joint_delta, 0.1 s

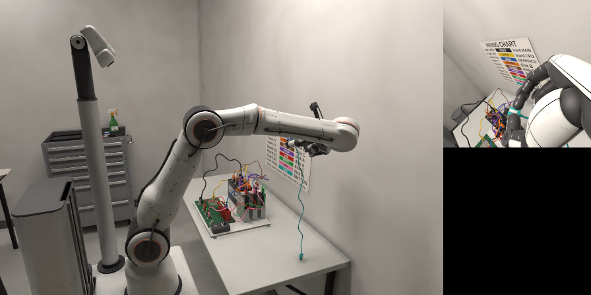R joints 10 21 81 38 98 -58, 640 168 509, -39 79 -48, 90 44 0, 1, tips 28 50 154, 29 80 156, 9 64 89, -15 61 79, -31 60 72. Torso joints 535. Base. Camera 16 -703 814, 34 89 -29, 93 -36 -1

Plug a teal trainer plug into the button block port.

R453447564478415503499t503517492i501484490m500500500r500500500l501500500 B500500500
